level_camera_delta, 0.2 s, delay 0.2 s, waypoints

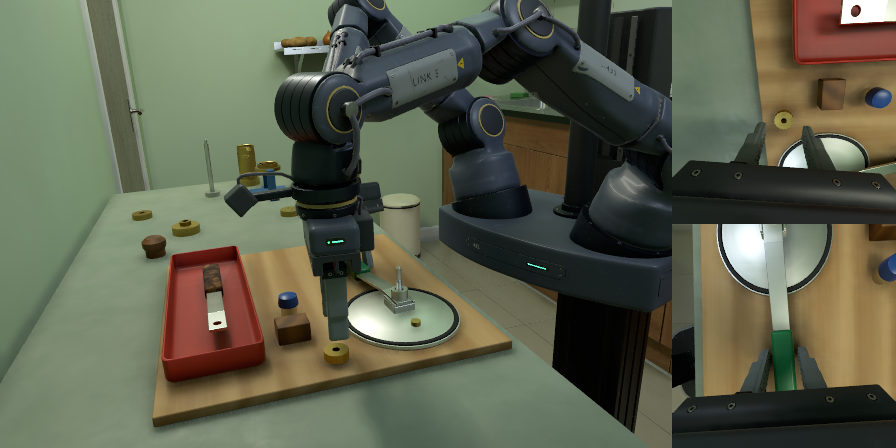R 11 303 745, 11 94 -32, -94 0 -33, 34. L -17 266 502, 1 100 0, -14 0 99, 44. Base. Camera 332, -2 30 95, 100 6 0

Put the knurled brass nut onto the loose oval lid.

R500499501500501500501 L498508499500499501500 B500500500
